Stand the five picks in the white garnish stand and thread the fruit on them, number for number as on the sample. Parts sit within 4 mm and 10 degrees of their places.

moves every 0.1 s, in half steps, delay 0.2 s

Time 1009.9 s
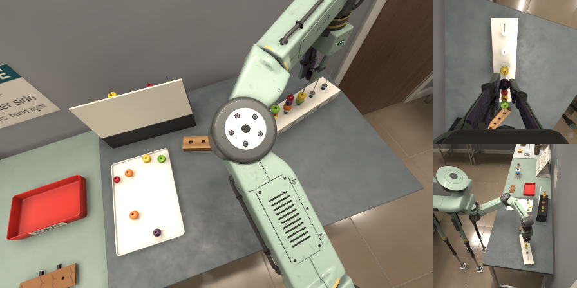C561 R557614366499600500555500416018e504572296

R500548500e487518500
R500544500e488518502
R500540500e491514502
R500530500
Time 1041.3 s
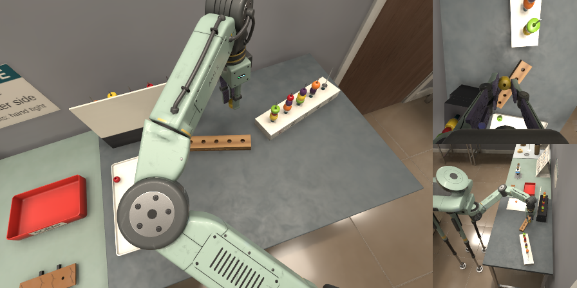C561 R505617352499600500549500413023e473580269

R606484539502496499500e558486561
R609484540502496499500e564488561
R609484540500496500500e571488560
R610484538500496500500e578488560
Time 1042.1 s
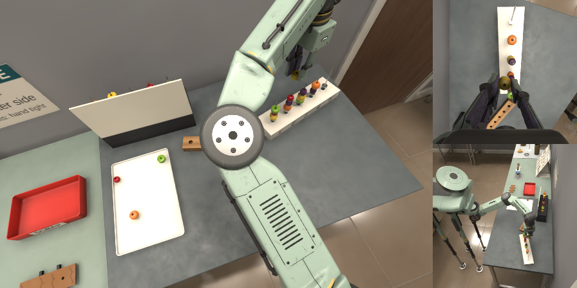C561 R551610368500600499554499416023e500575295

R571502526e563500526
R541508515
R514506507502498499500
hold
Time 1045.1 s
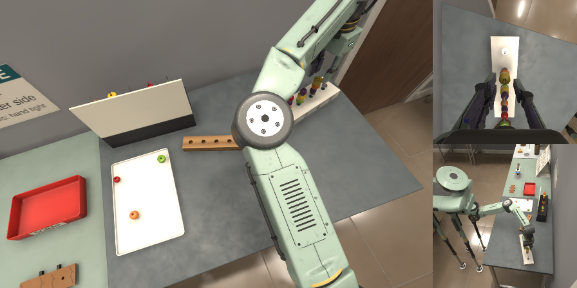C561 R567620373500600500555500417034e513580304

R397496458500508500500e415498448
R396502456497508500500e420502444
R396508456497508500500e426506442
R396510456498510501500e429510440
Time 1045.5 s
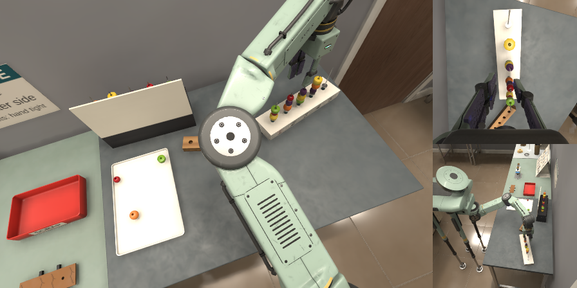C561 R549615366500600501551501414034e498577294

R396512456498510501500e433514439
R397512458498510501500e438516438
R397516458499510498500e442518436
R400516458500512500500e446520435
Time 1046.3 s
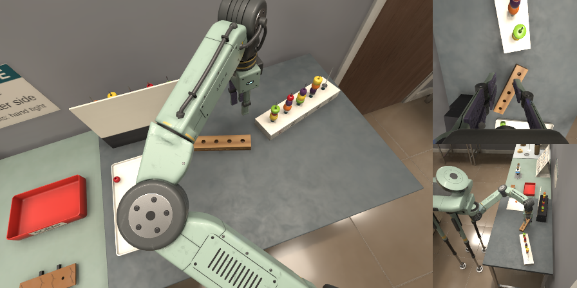C561 R506620348500600501537501407034e471583267

R400520458500512500500e470522439
R402520457498510501500e477506438
R402520457498510501500e486488439
R399518457498512501500e487496443
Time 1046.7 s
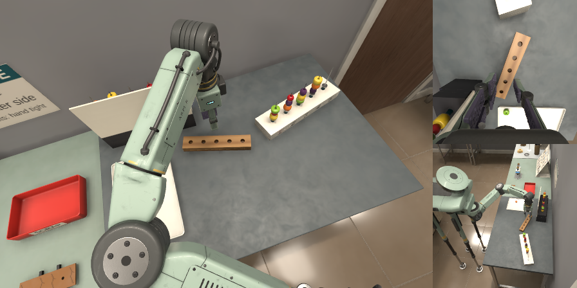C561 R484624339500600501530501405034e463587254

R400518458500512500500e486512452
R397520458500510500500e486520455
R400520458500510500500e489516462
R400520458500510503500e492514465
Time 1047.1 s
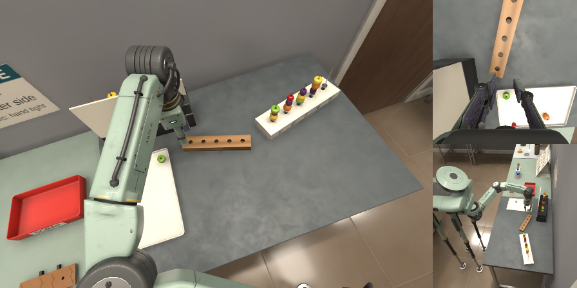C561 R463628330500600500522500402034e460588242

R399522457500510503500e492520468
R400522458500508500500e494518474
R400522458500508500500e495514481
R397522458500508503500e496514485
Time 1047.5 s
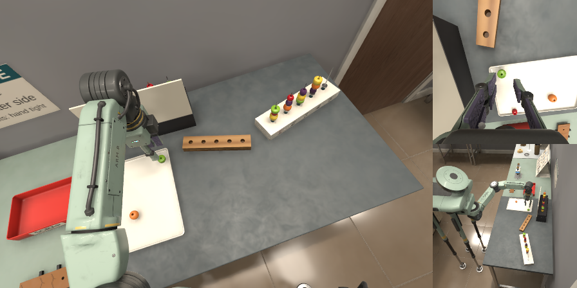C561 R442633321500600500514500401034e458592234

R404522460500506503500e496514493
R410524461501506502500e496514495
R434520474
R462516485500502503500
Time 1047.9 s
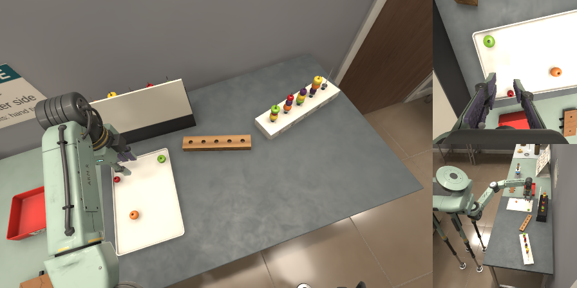C561 R421637312500600500509500400034e457595231

R483510496498502501500
hold
hold
hold
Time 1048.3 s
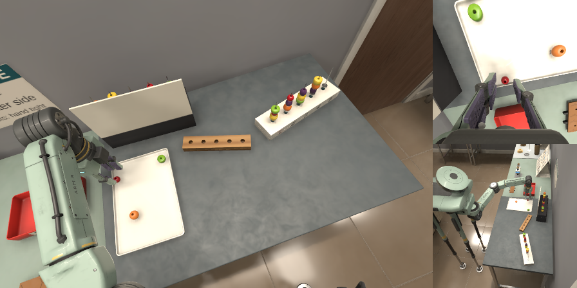C561 R412641308500600500507500400034e456597231

hold
R499508498
R499518498
R499528498
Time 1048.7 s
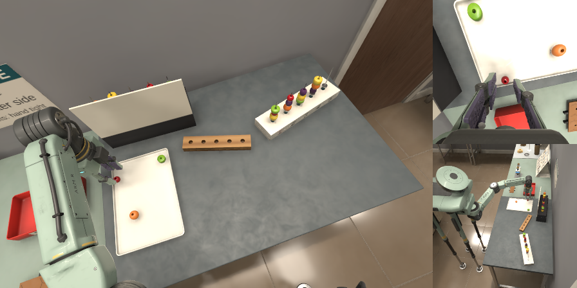C561 R411641308500600500507500400034e456597232

R500532500
R500528500
R500520500
R500510500
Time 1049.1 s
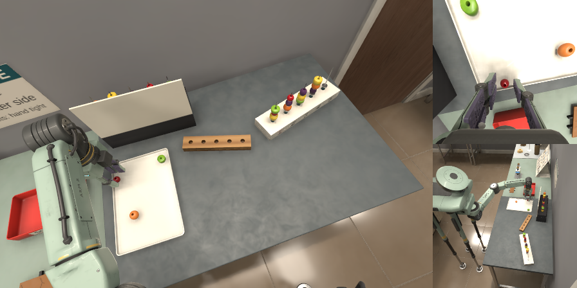C561 R411647308500600500507500400034e456600231

hold
hold
R500500500500500500481
hold
hold
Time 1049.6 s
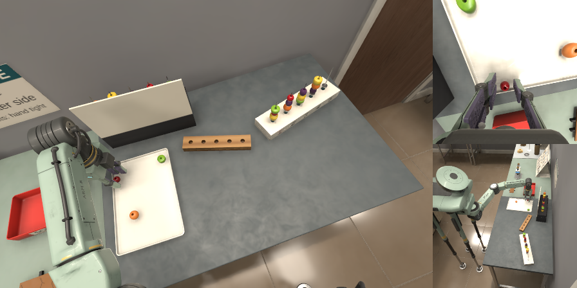C561 R411649308500600500507500400034e456601230

hold
hold
hold
R500498500
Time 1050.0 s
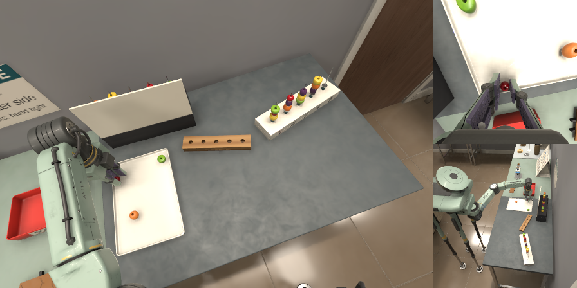C561 R411649308500600500507500400018e456601230

R500486500
R505476503e504480499
R529470513501498502500
R556472524500496500500
R579474536500496500500
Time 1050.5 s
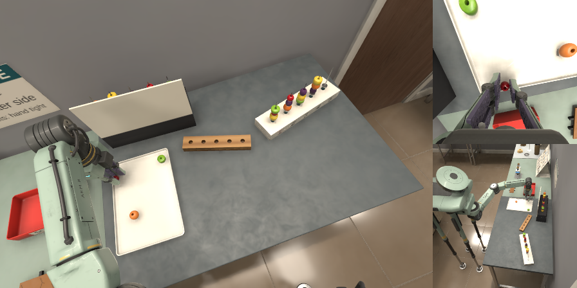C561 R412646308500600500507500400018e456600230

R593474543500494500500e504482507
R602474545500492500500e504480515
R605472545499492498500e505482522
R602474545500492497500e506482529
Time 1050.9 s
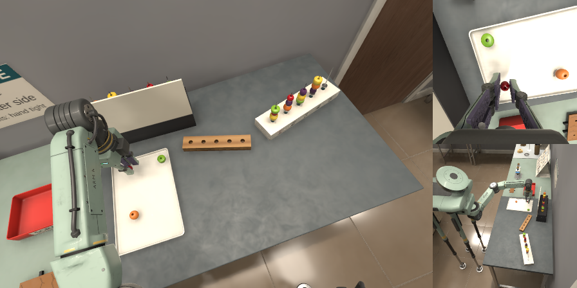C561 R426640314499600500510500400018e456596231

R600476545500492497500e507482533
R604476546500490497500e509482539
R600476545500490500500e510482544
R604476546500490500500e513482547
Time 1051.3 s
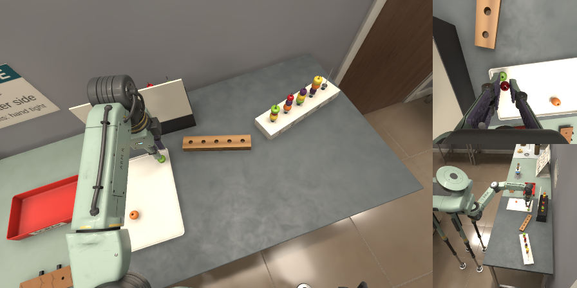C561 R448635324500600500516500401018e458592236

R601476546500490500500e517478551
R602476545500490497500e519478554
R604476546500490497500e523478559
R601476546500490500500e527478561
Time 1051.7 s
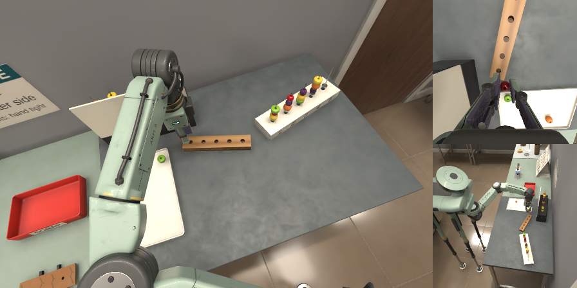C561 R469630333499600500523500403018e460588245

R600478545500490500500e530480561
R602478545502490499500e535480567
R604478546502490499500e539478566
R604476546502488499500e545478567
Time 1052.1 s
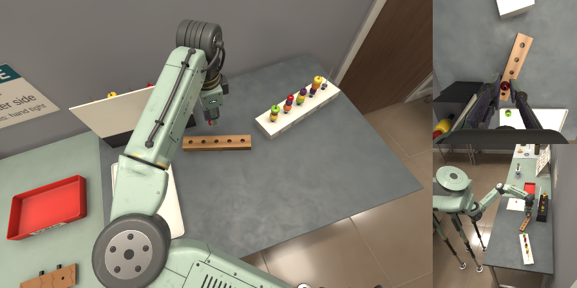C561 R491625343499600500530500405018e466583258

R602476545500488500500e551480567
R602478545500490500500e555484569
R602478545502490499500e559482565
R602478545502490499500e564484564
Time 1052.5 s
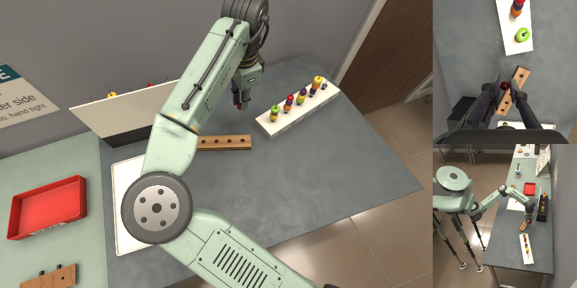C561 R512620352499600500538500408018e476579272

R604478546502490499500e571484563
R602480545500490500500e576486559
R602480545500492500500e581488557
R601480543502492499500e584492555
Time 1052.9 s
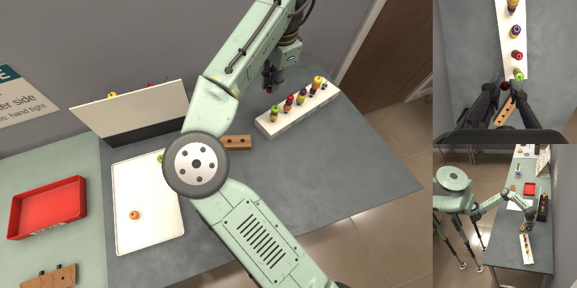C561 R534615362500600500545500411018e489575286

R604480546502492499500e593496553
R601484546503492500500e598498549
R604484546503492500500e607500544
R601488543503494500500e611506540
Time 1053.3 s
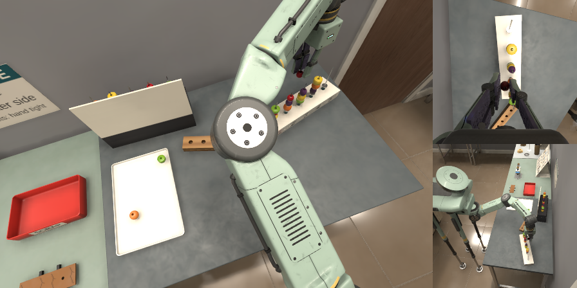C561 R555611371500600499550499414018e508574298

R594492541500494500500e618512532
R568504532500496500500e589510519
R544510521503498500500
R516508510503498500500
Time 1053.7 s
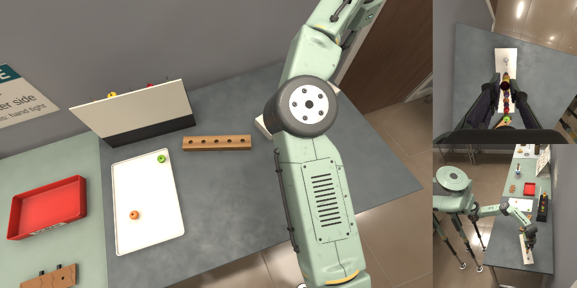C561 R576608380500600499555499416018e532575307

hold
hold
hold
R500500500
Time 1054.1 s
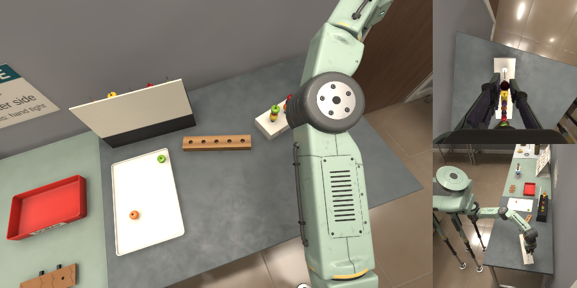C561 R582610383500600500556500417018e539576308

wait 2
R500512500
R499526498
R496538498
R499542498
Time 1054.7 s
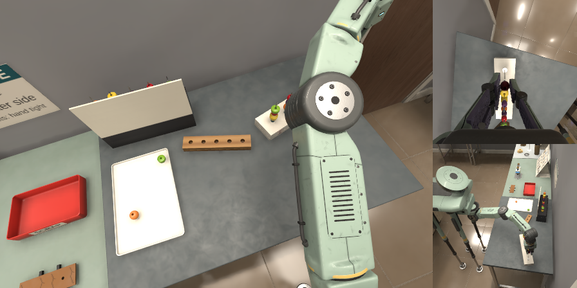C561 R582611383500600500556500417018e538576308

R499546498
R500550500
R500560500
R500564500e480522504
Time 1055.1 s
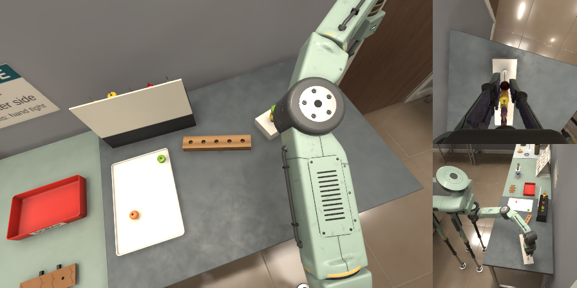C561 R581619383500600500556500417018e533580309

R500556500
R498546501
R500532500
R500522500
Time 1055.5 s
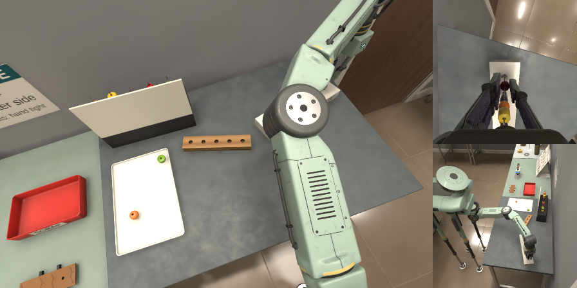C561 R581631383500600500556500417018e529584310

R500510500
hold
hold
R500500500500500500516
